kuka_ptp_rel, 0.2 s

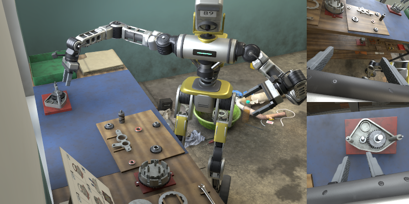R joints 61 104 -61 82 -91 72 22, 323 -683 999, 26 -23 -94, -67 -75 0, 39. L joints 23 54 10 112 -72 93 -26, 397 256 1070, 24 -78 -57, -91 -39 16, 110. Torso joints 399. Base. Camera 1705 242 1864, -81 -26 -53, -30 95 -2

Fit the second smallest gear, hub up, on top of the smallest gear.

R: PTP_REL {A1 -0.93, A2 2.17, A3 -0.29, A4 10.91, A5 -0.66, A6 -1.37, A7 5.95}
L: PTP_REL {A1 0.04, A2 -0.01, A3 -0.05, A4 -0.01, A5 -0.02, A6 -0.01, A7 0.01}
